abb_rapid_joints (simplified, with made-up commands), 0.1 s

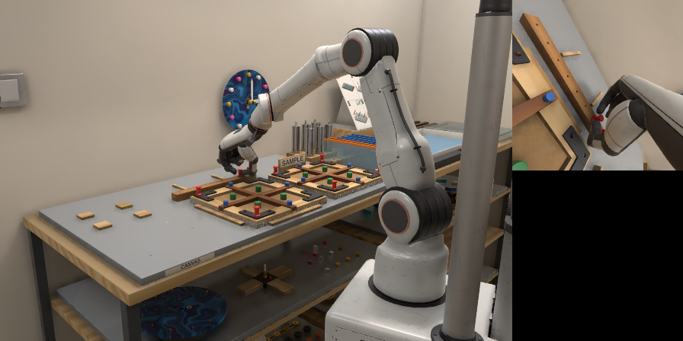R joints 28 19 99 8 20 -50, 681 -315 885, 6 -34 -94, 100 0 7, 7, tips 24 46 155, 25 87 157, 9 62 105, -14 57 93, -30 55 84. Torso joints 380. Base. Camera -116 979 1312, 48 -84 -26, -87 -49 -1
MoveAbsJ [27.8,19.1,99.5,7.9,19.7,-49.6], v10, fine, tool0;
g_MoveTo 6.9;
Set_thumb [24.2,46.4,155.0];
Set_index [24.9,87.2,156.7];
Set_middle [9.1,61.9,105.0];
Set_ring [-13.8,57.2,93.3];
Set_little [-30.3,55.2,84.3];
Set_torso [380.1];
Set_base [0.0,0.0,0.0];

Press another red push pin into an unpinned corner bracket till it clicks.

MoveAbsJ [27.8,19.2,99.7,8.1,19.4,-49.8], v30, fine, tool0;
g_MoveTo 2.6;
Set_thumb [24.2,49.4,155.0];
Set_index [25.9,82.3,156.7];
Set_middle [9.0,62.1,105.4];
Set_ring [-13.8,57.4,93.4];
Set_little [-30.1,55.9,83.8];
Set_base [0.0,-0.1,0.0];
